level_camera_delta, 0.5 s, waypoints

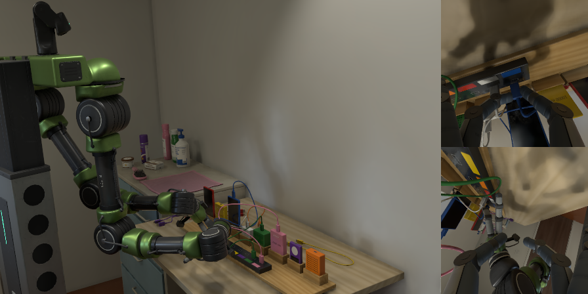R -83 638 1459, -37 45 81, -70 43 -57, 66, tips 0 -21 146, 12 103 128, -12 21 146. L -63 687 1630, 47 80 37, -26 -28 93, 55, tips 0 17 144, 12 -104 128, -12 -8 141. Base. Camera 748, -1 23 97, 100 5 0

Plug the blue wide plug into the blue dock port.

R501500501500500500501t500500500i500500500m500500500 L499498501500500502485t500480491i500500500m500519490 B500500500
